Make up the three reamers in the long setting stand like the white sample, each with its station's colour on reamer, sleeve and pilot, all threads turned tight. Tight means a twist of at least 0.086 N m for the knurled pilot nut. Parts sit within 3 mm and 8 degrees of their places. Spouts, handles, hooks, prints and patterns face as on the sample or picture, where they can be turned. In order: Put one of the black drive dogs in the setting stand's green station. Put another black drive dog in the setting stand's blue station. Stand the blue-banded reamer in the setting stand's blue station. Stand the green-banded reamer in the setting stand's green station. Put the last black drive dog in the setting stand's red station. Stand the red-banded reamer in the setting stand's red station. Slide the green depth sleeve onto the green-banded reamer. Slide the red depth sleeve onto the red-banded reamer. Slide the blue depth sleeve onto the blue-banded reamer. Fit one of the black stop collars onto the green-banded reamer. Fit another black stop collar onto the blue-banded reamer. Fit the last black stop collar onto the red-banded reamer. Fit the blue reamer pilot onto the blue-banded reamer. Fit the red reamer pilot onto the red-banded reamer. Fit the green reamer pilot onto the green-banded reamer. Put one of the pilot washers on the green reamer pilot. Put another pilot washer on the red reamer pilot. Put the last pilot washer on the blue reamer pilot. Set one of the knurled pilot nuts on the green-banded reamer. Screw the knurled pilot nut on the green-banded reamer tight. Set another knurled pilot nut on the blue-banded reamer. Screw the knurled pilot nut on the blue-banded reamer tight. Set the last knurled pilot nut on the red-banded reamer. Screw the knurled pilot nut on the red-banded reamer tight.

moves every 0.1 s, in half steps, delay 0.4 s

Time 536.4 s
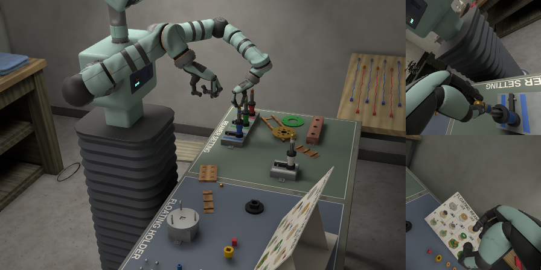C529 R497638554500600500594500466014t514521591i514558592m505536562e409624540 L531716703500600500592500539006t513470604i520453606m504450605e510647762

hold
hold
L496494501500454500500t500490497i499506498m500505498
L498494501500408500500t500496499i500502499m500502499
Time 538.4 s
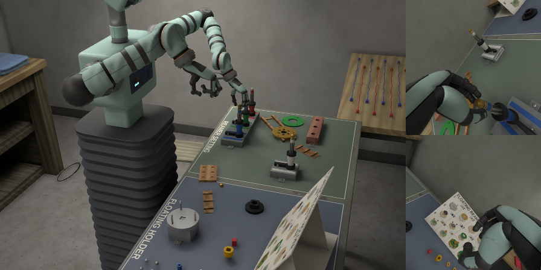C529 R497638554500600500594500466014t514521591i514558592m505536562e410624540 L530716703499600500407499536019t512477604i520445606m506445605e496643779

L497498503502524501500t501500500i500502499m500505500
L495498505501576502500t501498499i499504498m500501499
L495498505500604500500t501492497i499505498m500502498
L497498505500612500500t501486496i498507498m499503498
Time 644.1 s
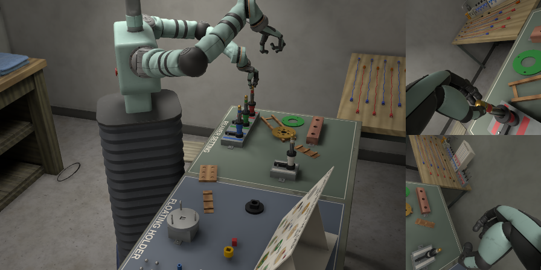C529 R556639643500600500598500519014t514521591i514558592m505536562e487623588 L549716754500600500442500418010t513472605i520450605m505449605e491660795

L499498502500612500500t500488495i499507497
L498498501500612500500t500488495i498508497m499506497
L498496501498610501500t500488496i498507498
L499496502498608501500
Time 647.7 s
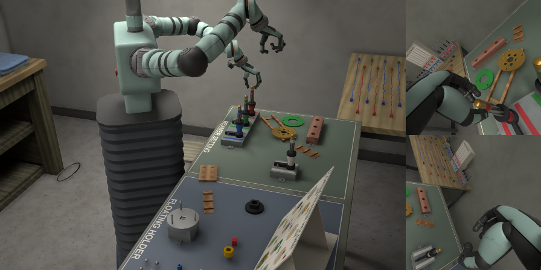C529 R555639644500600500598500519014t514521591i514558592m505536562e487623588 L549717754500600500400500496023t513479605i520442606m505443605e480661812

Lt499496500i500505500m500503501
Lt499494500i500507500m500504501
L498496501m500505500
Lt500495500i500507500m500506500
Lt500495500i500507500m500506500
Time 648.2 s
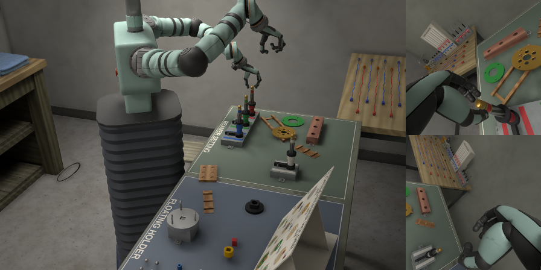C529 R555639644500600500598500519014t514521591i514558592m505536562e487623588 L549717754500600500401500487024t513479605i520442606m505443605e481661811

Lt500495500i500507500m500506500
Lt500500499i499502499m500506499
Lt501494498i499505498m500503498
Lt502487496i498507497m500504497
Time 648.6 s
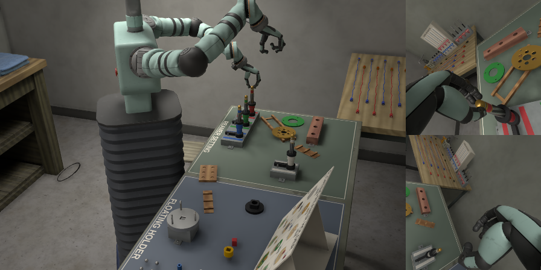C529 R555639644500600500598500519014t514521591i514558592m505536562e487623588 L549716754500600500401500487011t513473605i520450606m505449606e481660811

Lt502482494i498508497m500505497
L498498501500510500500t501486496i498507498m500504498
L496498501500550500500m499505498
L495498503498590501500t502488496i498508497
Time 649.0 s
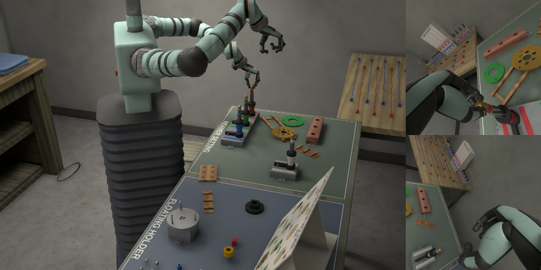C529 R555639644500600500598500519014t514521591i514558592m505536562e487623588 L549716754500600500401500487008t512473605i521453606m505452606e481660811

L497498503498604501500t502486495i498509496m499506497
L499498504498598501500t501484494i497511495m500506497
L501496502498564499500t499484494i497510496
Li497511496
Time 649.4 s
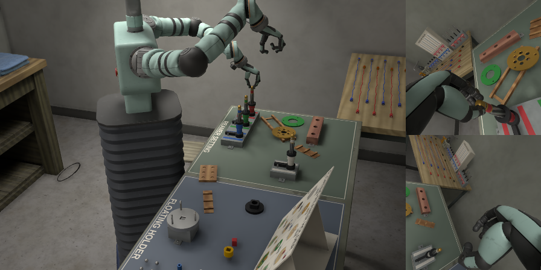C529 R556639643500600500598500519014t514521591i514558592m505536562e487623588 L549717754499600501401499512006t513471605i521452606m505452605e478659815

Lt496485495
hold
Lt495485494
hold
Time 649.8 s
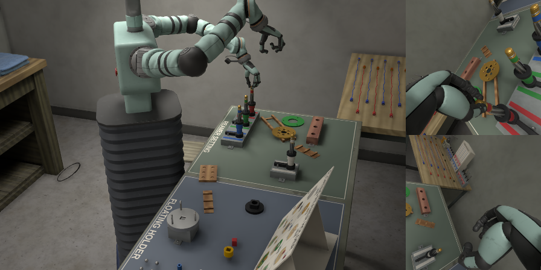C529 R556639644500600500598500519014t514521591i514558592m505536562e487623588 L549717755500600500423500564005t517470604i520452606m505453605e477658817

hold
Lt496492498i499507498m500503499
Lt500499500i500501500m500501500
Lt500501500i500499500m500499500
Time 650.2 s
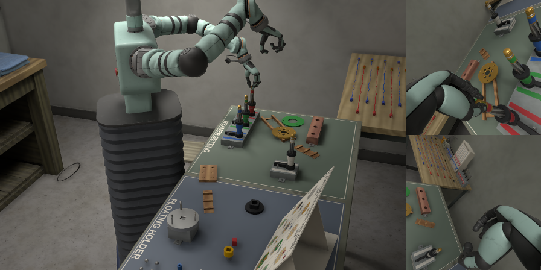C529 R555639644500600500598500519014t514521591i514558592m505536562e487623588 L549717754500600500423500564005t517470604i521452606m505453605e477658817

Lt500501500i499498500m500498500
Lt499502500i499498500m500497500
Lt499503500i499497500m500497500
Lt498508500i499491499m500491500
Lt497509500i500490499m500489500
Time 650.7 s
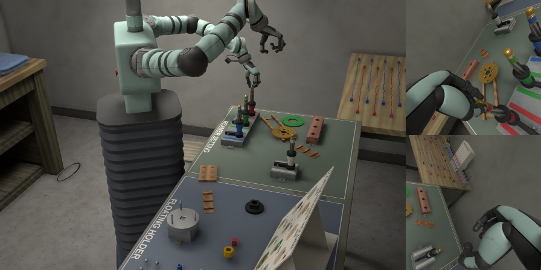C529 R555639644500600500598500519014t514521591i514558592m505536562e487623588 L549716754500600500423500564007t517471605i521450607m505452605e477658817

Lt497507500i500493499m501492500
hold
Lt498501500
hold
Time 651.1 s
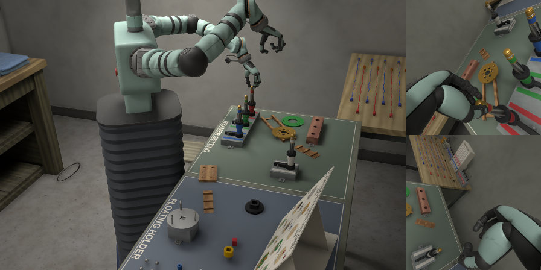C529 R555639644500600500598500519014t514521591i514558592m505536562e487623588 L549716754500600500424500564018t516476605i520445606m505446605e477658817

L496490501
L496474501i500501500
L498468501502480499500
L496482501502440499500
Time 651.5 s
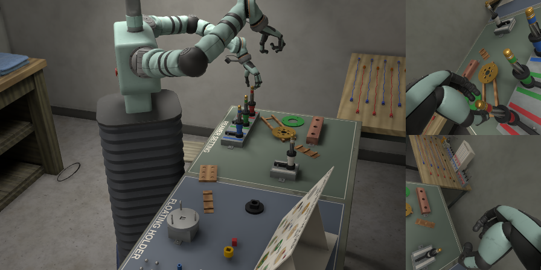C529 R555639644500600500598500519014t514521591i514558592m505536562e487623588 L549716754500600500424500564028t513481605i520440605m505440605e477658817

L496494501500408500500
L498496499499392498500
L499496496499406498500
L501494496499448498500
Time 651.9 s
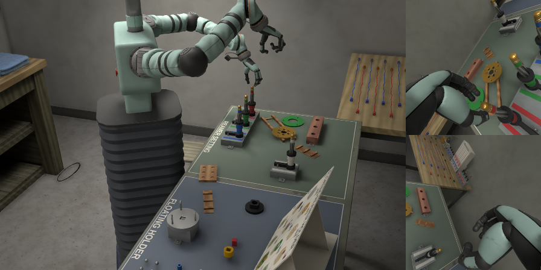C529 R555639644500600500598500519014t514521591i514558592m505536562e487623588 L549712755499600501412499547028t513481605i520441605m506440605e477654817

L498496494
hold
hold
hold
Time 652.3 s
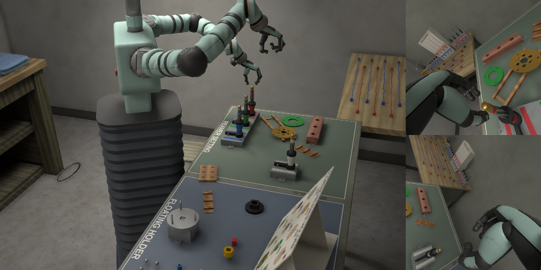C529 R555639644500600500598500519014t514521591i514558592m505536562e487623588 L549712754500600500401500487028t513481605i520441605m506440605e482655812

hold
L498498501i500499500
Lt500505500i499493501m499506496
Lt500515501i497482501m499516485
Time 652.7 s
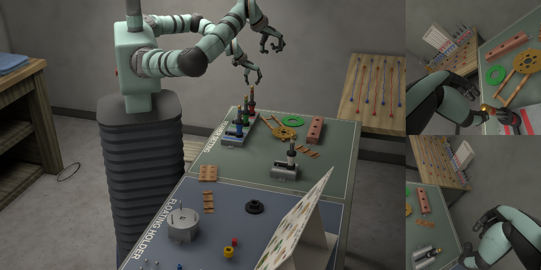C529 R555639644500600500598500519014t514521591i514558592m505536562e487623588 L549712754500600500401500487028t513481605i520441605m506440605e482655811

Lt500524500i495477500m499522469
Lt500523499i494480498m500517463
Lt500517497i495486497
Lm501502489
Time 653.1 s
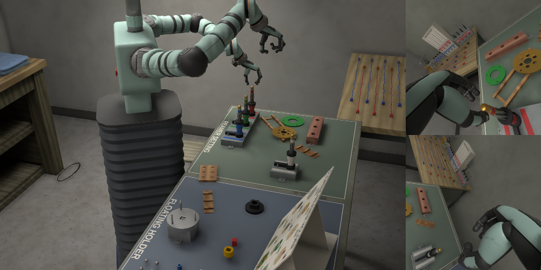C529 R555639644500600500598500519014t514521591i514558592m505536562e487623588 L549712754500600500401500487033t513486605i519434607m505447600e482655811

Lm501500496
hold
Lt500493500i500504501m500499498
L497502503t500488497i500509500
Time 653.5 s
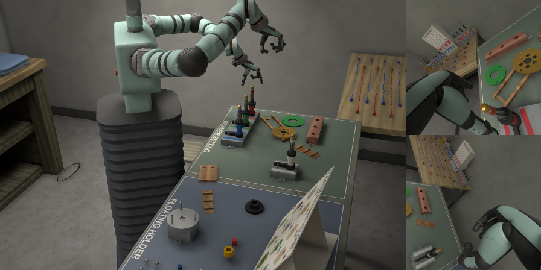C529 R555639644500600500598500519014t514521591i514558592m505536562e487623588 L549712754500600500401500487058t513509604i513412604m505464565e482655811

L497504503t500485491i500511496
L499504502t500486487i500512489
L499504502t500489489i500511487
L499504502t500489494i500510491
L498504501t501490498i501510496
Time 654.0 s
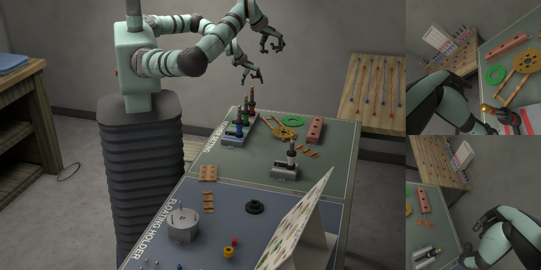C529 R555639644500600500598500519014t514521591i514558592m505536562e487623588 L549713754500600500401500487048t513501603i513418605m505463563e482656811

L498504501t501495499i501510499
L499504502t501498500i501505500
L497504503i500505500
L497506503i500503500
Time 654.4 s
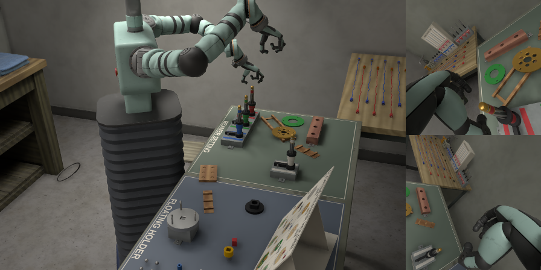C529 R555639644500600500598500519014t514521591i514558592m505536562e487623588 L549714754500600500401500487026t513487591i513432592m505463563e482657811

L499506502t500498500
L499504502t500497500i500501500
L499504502t500497499i501503499m500500499
L499504502t500499500i500501500m500501500
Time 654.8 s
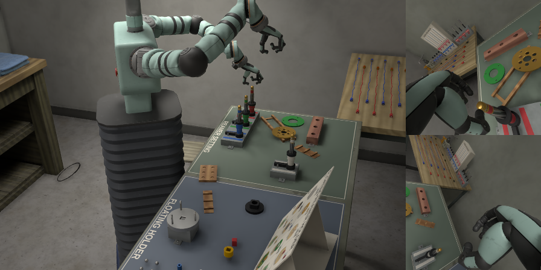C529 R555639644500600500598500519014t514521591i514558592m505536562e487623588 L549716754500600500401500487018t514483591i514440592m505463563e482658811

L497504503t500499500i500502500
L497504503t500499500i499499500
L499504502i500499500
L499504502m500499500
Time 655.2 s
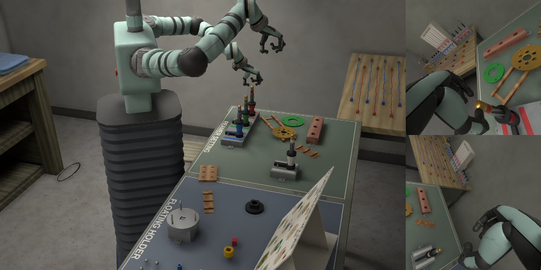C529 R555639644500600500598500519014t514521591i514558592m505536562e487623588 L549717754500600500401500487014t514480590i514443591m505463562e482659811

L499504502
L498502501
L498500501
hold
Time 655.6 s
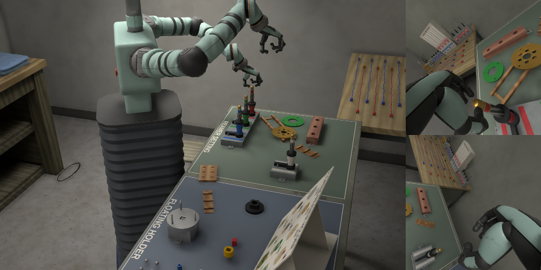C529 R555639644500600500598500519014t514521591i514558592m505536562e487623588 L549719755500600500401500487013t514479590i514443591m505464563e482659811

hold
Lt500496500i500504500
Lt501495500i501505500
hold
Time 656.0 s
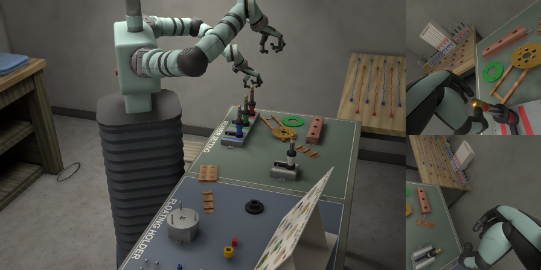C529 R555639644500600500598500519014t514521591i514558592m505536562e487623588 L550720755500600500401500487013t514479590i514442591m505463563e482660811

Li501505500
Lt500502500i500505500
Lt499504500i500505500
Li500505500
Li501505500
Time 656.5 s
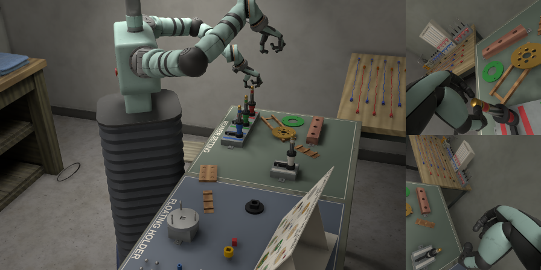C529 R555639644500600500598500519014t514521591i514558592m505536562e487623588 L550720755500600500401500487007t515475590i515447592m505463563e482660811

Li500503500
Lt501494498i501504497m500500499
Lt502487495i502509493m500500497
Lt502482492i503514489
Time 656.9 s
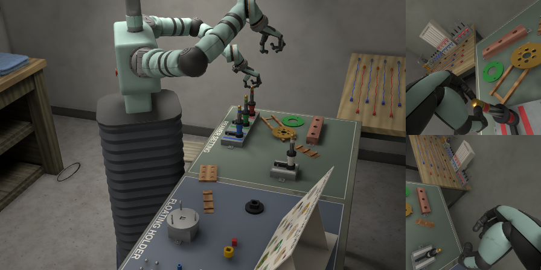C529 R555639644500600500598500519014t514521591i514558592m505536562e487623588 L550720755500600500401500487008t514478590i515452592m505463563e482660811

L496498501500518500500t501485493i503514490m500500497
L496498501500560500500t502484492i504516489m500500497
L497500503500592500500t501484492
L495500503500600500500m500500497
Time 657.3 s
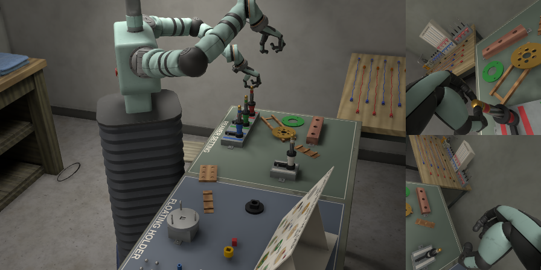C529 R555639644500600500598500519014t514521591i514558592m505536562e487623588 L550720755500600500401500487005t515476590i516453591m505463562e482660811

L497500503498596501500
L501500502498592501500
L501498502498592501500m500500498
L498498501498566499500
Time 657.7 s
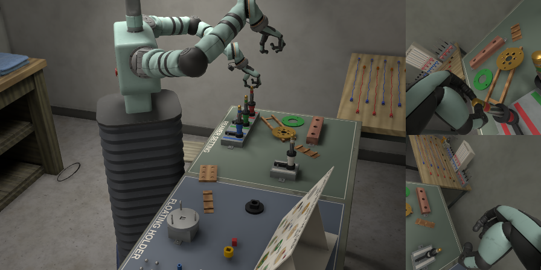C529 R555639644500600500598500519014t514521591i514558592m505536562e487623588 L549720755499600501406499535004t518475590i515453592m505463558e478657816

L496498501498530499500
Lt494485491i504517487m500499498
hold
hold
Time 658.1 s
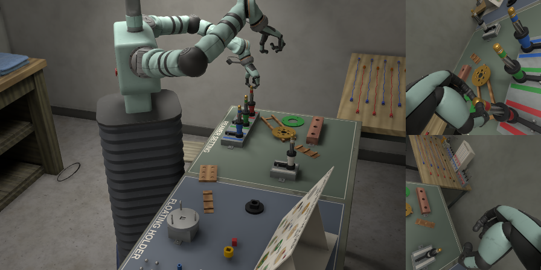C529 R556639644500600500598500519014t514521591i514558592m505536562e487623588 L550720755500600501448499585004t520474591i515453592m505463555e479660813

hold
Lt498486494i504516489
Lt497493497i501508496
Lt500501500i500499500
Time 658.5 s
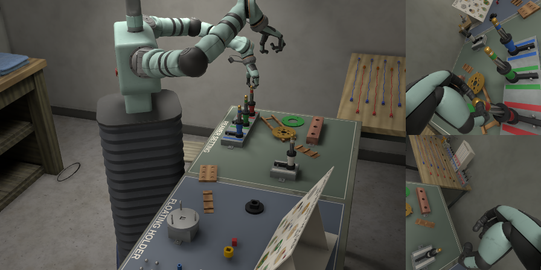C529 R555639644500600500598500519014t514521591i514558592m505536562e487623588 L550720755500600500454500589004t520474591i515453592m505462553e479661813

hold
Lt500502500i500498500
Lt500503500i500498500
Lt500505501i499496500
Lt497508500i498489499m500501504
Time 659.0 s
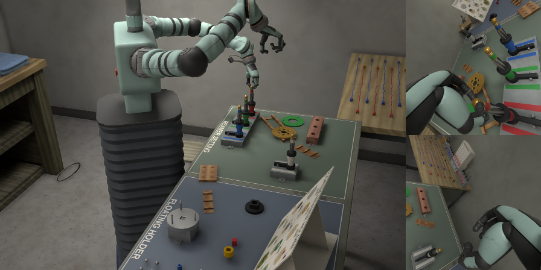C529 R555639644500600500598500519014t514521591i514558592m505536562e487623588 L550720755500600500454500589005t520475591i515452592m505462553e479661813

Lt496505500i499490499m500502506
Lt495501499m500502506
L498498501500498500500i500498500m500500505
L498498501500472500500m500500504
